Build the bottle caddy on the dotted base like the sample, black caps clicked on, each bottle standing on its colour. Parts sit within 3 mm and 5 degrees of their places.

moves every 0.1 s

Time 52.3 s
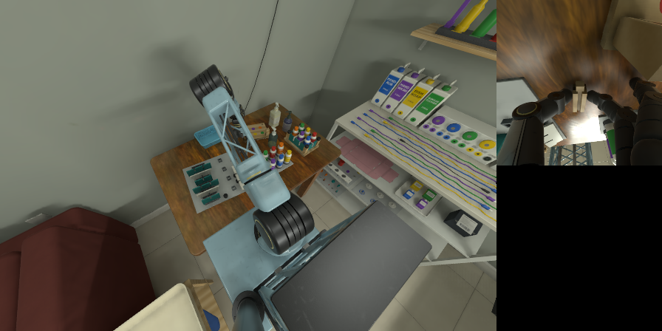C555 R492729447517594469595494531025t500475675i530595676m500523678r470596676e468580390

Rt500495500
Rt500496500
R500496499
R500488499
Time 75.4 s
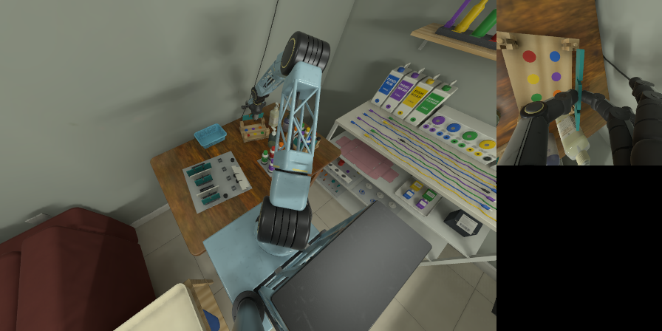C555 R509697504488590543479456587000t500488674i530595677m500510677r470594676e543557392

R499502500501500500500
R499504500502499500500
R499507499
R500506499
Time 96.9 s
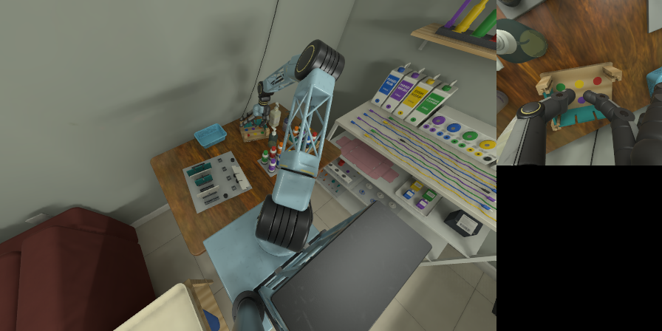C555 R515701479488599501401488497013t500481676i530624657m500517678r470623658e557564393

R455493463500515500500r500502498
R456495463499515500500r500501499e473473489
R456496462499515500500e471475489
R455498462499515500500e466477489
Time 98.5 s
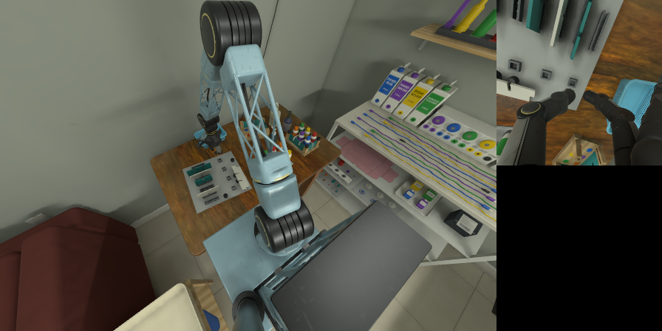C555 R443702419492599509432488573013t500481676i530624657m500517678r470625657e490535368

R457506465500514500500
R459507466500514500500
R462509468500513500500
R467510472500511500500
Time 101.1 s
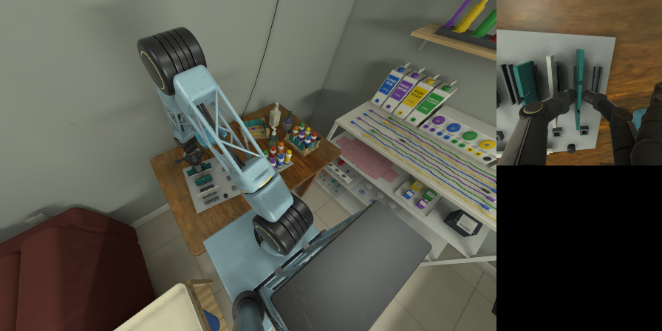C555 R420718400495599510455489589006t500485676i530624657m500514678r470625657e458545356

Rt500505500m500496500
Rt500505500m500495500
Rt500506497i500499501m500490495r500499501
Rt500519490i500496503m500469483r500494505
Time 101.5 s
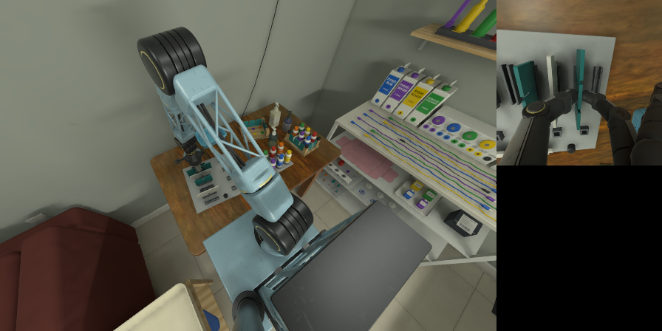C555 R420718400495599510455489589001t500487676i530624658m500512678r470624657e458544356

Rt500531481i500493506m500454467r500493506
Rt500533478i500493506m500451463r500492506
Rt500533479i500492506m500450463r500492506
Ri500492506r500492506
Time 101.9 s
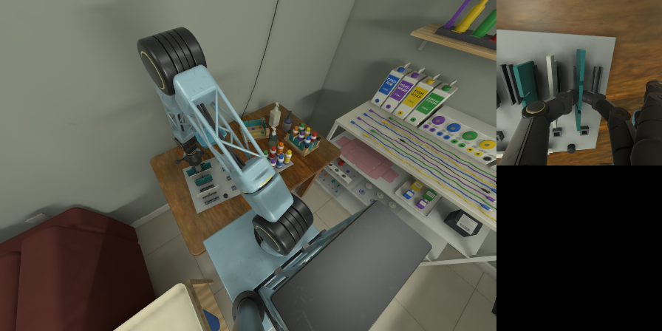C555 R420718400495599510455489589000t500489674i530614666m500511677r470614665e458545356

Ri500492506r500492505
Ri500492505r500492505
Rt500532480i500494504r500492505
Rr500492505
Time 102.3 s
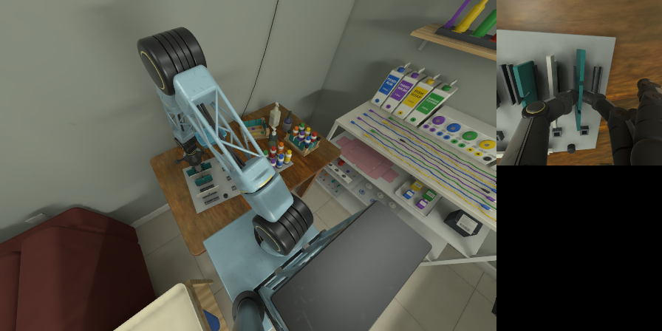C555 R420718400495599510455489589000t500489674i530606671m500511677r470605672e458545356

R501495499i500497502r500492505
R501487499
R503480502
R508478507
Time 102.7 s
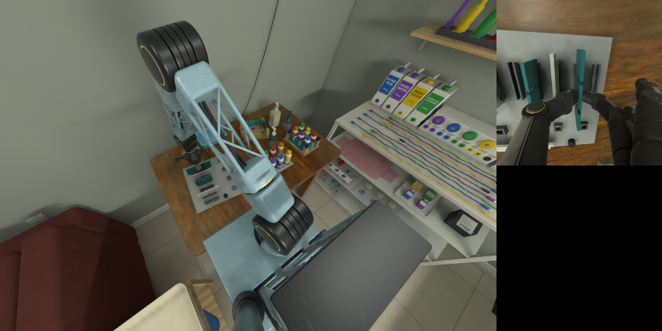C555 R421712400495599510455489589000t500489674i530604673m500511677r470598676e460541355

R518479515501501501500
R530480523503502501500
R540481529504503502500
R543484533504503502500
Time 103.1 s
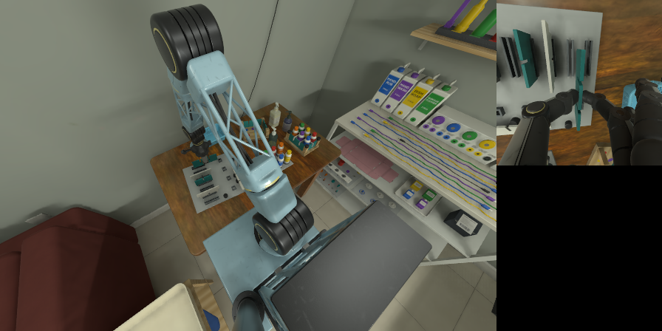C555 R433704410493599514458484589000t500489674i530603673m500511677r470598676e469535356

R545486534504503502500
R545488535504503502500
R545488534505503502500
R546489534505504501500
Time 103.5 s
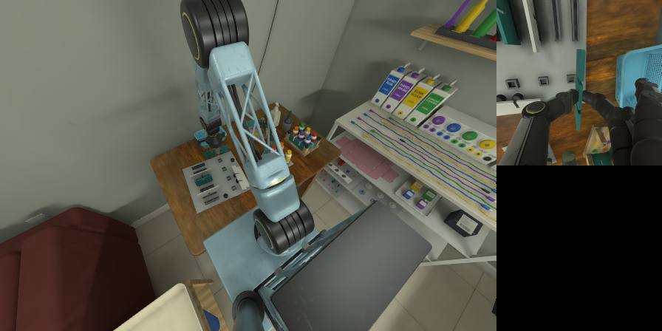C555 R451700424491597521462477590000t500489674i530603673m500511677r470598676e483531360

R546490534505503501500
R545491534504503501500
R546493535504503502500
R545493535505503502500
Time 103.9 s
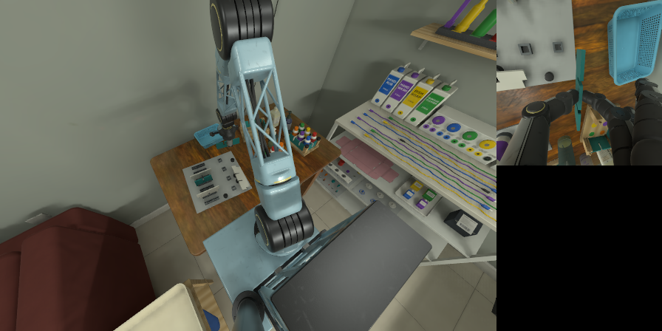C555 R469696438490596527467472590000t500489674i530603673m500511677r470598676e497530365

R546493535505503502500
R545493535505503501500
R546495535505504501500
R545496534505503502500
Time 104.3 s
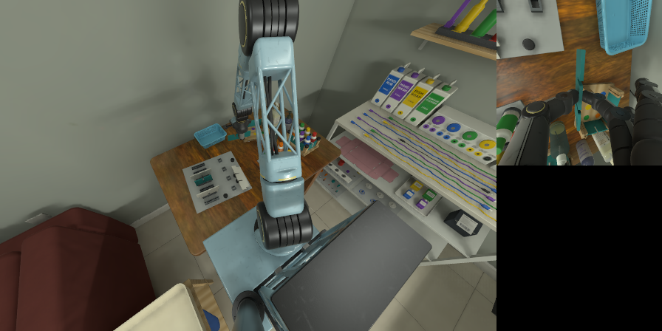C555 R487694452490594533472465589000t500489674i530603673m500511677r470598676e511531370

R545497534505503502500
R547497535505503502500
R543499533505503501500
R540501530505503501500
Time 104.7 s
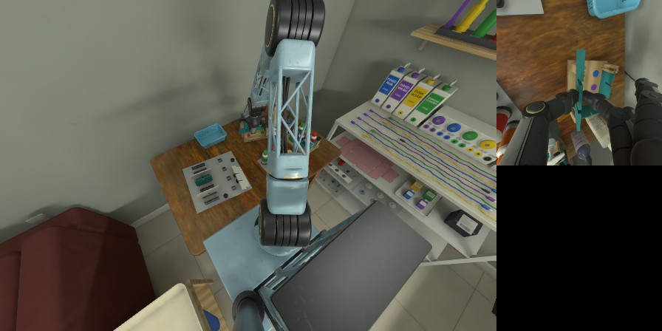C555 R505693466489591540476459588000t500489674i530603673m500511677r470598676e526534375

R534504526504502501500
R528506521503502501500
R519507515
R511508509502501500500
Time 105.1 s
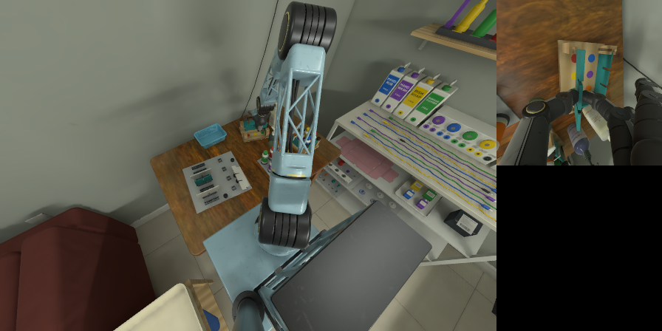C555 R515695474489590543478456587000t500489674i530603673m500511677r470598676e536538378

R505506504
hold
R500500500
hold
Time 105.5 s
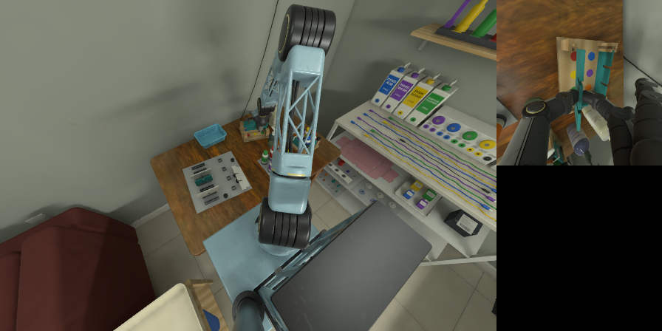C555 R516697475489589544478455587000t500489674i530603673m500511677r470598676e536540380

hold
hold
hold
R501503499501500501500
R501507498503499501500
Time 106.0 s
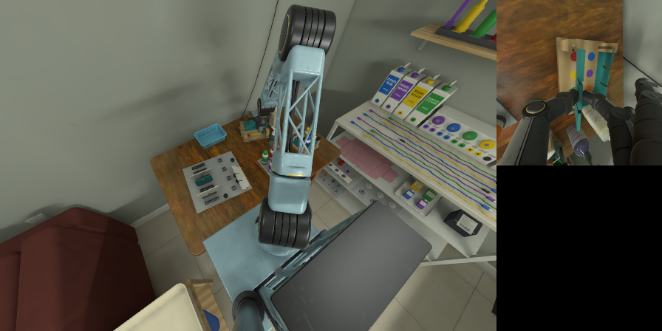C555 R516698474489589545479454586000t500489674i530603673m500511677r470598676e537540380

R501509498
R500508498
R500506498
R501505498
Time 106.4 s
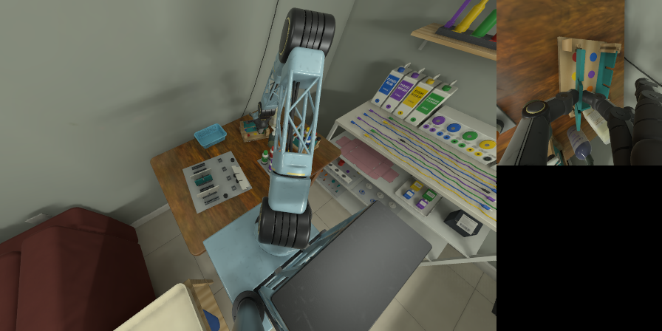C555 R516700474488588546478452585000t500489674i530603673m500511677r470598676e537542381

R501503499
R500503499499500500500
R500501502495500499500
R499499505490500498500
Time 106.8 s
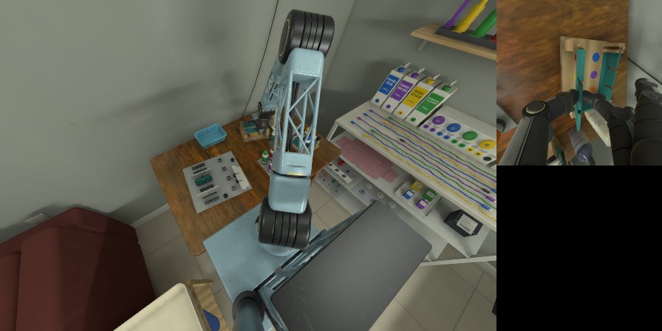C555 R516702474489590542478456587000t500489674i530603673m500511677r470598676e537543382

R498498508486500496500
R497499509485500496500e494511510
R497499510485500496500e495514512
R498500509486501496500e495516513
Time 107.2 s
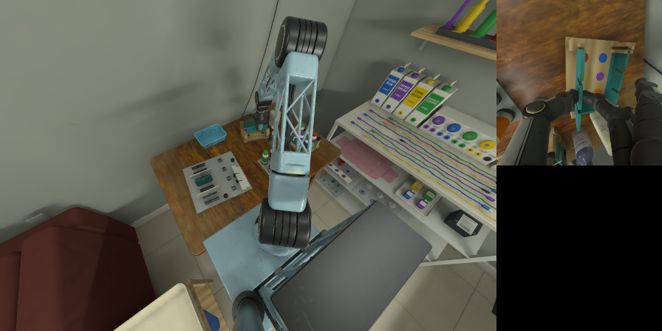C555 R516701477494597523476476594000t500489674i530603673m500511677r470598676e535547386

R498500507489500497500e494514511
R498501503492500498500e496510508
R500500502
hold
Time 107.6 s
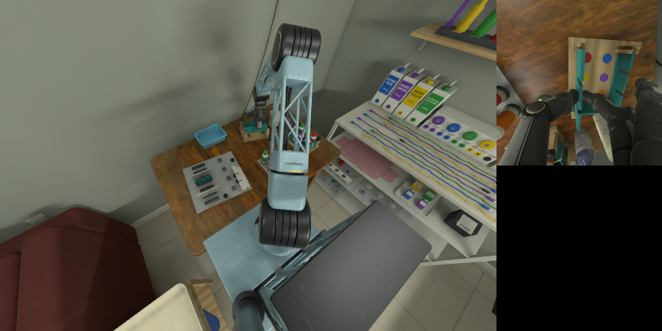C555 R515702478496599514476486596000t500489674i530603673m500511677r470598676e534551389

hold
hold
hold
R500506500
R499513500
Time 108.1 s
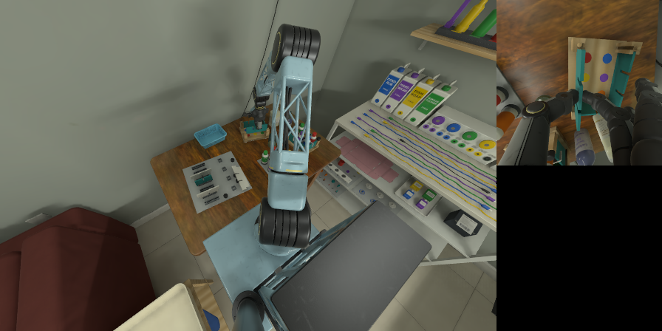C555 R515703479496599514476486596000t500489674i530603673m500511677r470598676e534551390

R499520500
R500521500
R500521499
R500519500
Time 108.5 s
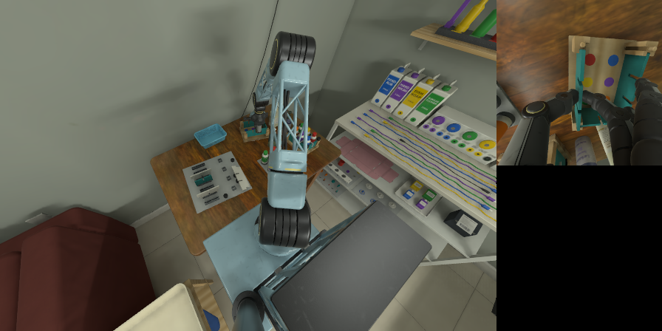C555 R515712478496599514476486596000t500489674i530603673m500511677r470598676e533556393

R500515500
R501510500
R501504500
R500501500
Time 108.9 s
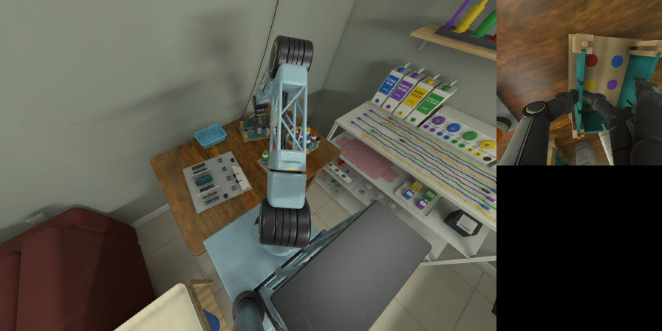C555 R515715479496599514476486596000t500489674i530603673m500511677r470598676e533559395

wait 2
Rt500517492m500471485
Rt500500501m500499500
Rt500499500m500500501
Rm500500499
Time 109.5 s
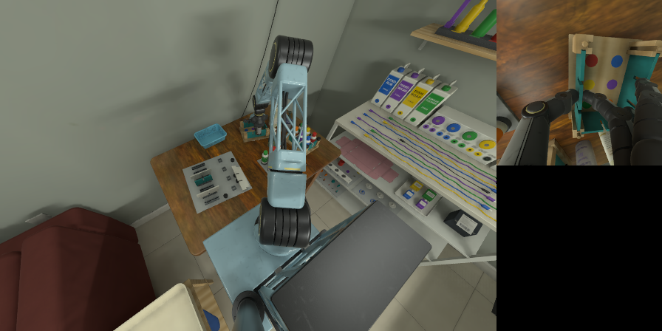C555 R515715479496599514476485596003t500487675i530603673m500513678r470598676e533559395

Rt500500499m500499499
Rt500499499m500500499
Rt500497499m500502499
hold
Rt500497500
